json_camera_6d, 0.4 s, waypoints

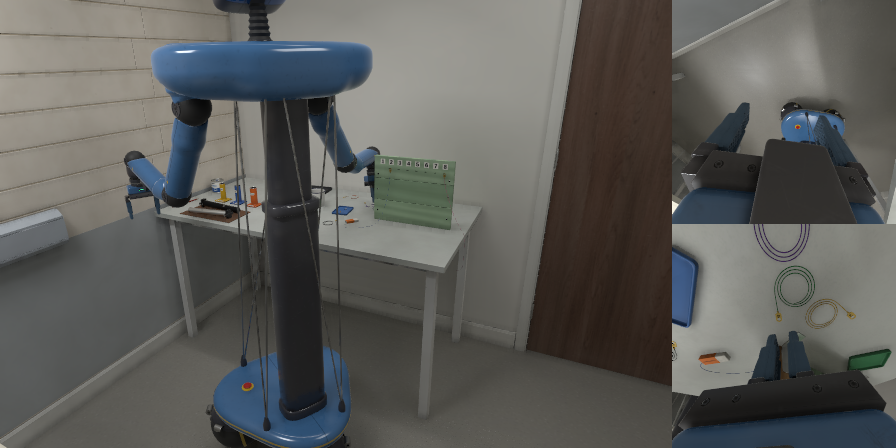R 200 -118 2125, 12 99 10, 93 -14 35, 16. L -791 -44 1798, 2 93 36, 85 -20 48, 94. Base. Camera 716, -2 -93 -36
{"right": {"position": [0.200, -0.118, 2.125], "rotation": [-0.359, -0.049, 0.932, 0.926, -0.145, 0.349], "gripper": 0.016}, "left": {"position": [-0.791, -0.044, 1.798], "rotation": [-0.523, -0.293, 0.800, 0.852, -0.204, 0.483], "gripper": 0.094}, "base": [0.000, 0.000, 0.000]}

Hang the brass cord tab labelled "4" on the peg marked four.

{"right": {"position": [0.194, -0.072, 2.147], "rotation": [-0.290, -0.083, 0.953, 0.951, -0.131, 0.278], "gripper": 0.016}, "left": {"position": [-0.791, -0.044, 1.798], "rotation": [-0.523, -0.293, 0.800, 0.852, -0.204, 0.483], "gripper": 0.094}, "base": [0.000, 0.000, 0.000]}
